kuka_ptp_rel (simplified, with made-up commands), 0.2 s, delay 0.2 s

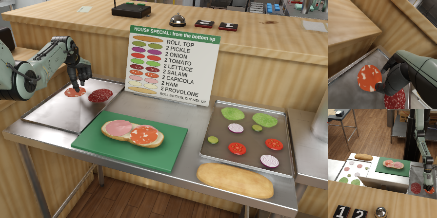R joints -28 28 64 -4 -55 6, 684 328 41, 0 0 -100, 92 39 0, 22, tips 19 27 148, 20 84 150, 8 52 89, -13 48 80. Torso joints 787. Base. Camera -44 -516 609, 73 40 -54, 50 -86 4

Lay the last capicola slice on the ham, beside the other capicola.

PTP_REL {A1 -0.02, A2 0.48, A3 -1.58, A4 -0.06, A5 1.00, A6 0.12}
GRIP(22.2)
